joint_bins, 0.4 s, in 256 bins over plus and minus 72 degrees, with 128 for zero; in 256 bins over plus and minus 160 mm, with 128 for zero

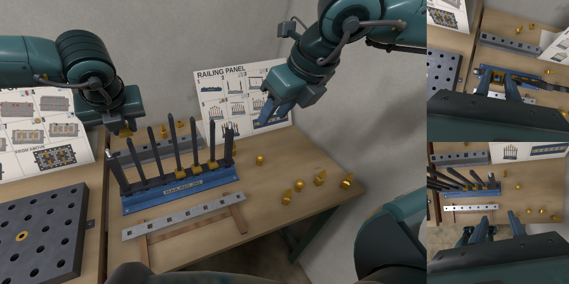R joints 142 70 -122 130 -80 80 46, 387 -268 334, 34 6 -94, 17 -99 0, 43. L joints 113 19 -108 98 -96 72 80, 524 35 284, 46 0 -89, -1 -100 0, 29. Torso joints 416. Base. Head -21 42. Camera 108 -30 571, 69 -26 -67, -35 -94 0

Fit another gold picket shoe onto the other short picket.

128 128 128 128 128 128 128 99 124 128 125 129 123 125 131 64 128 128 128 128 128 128
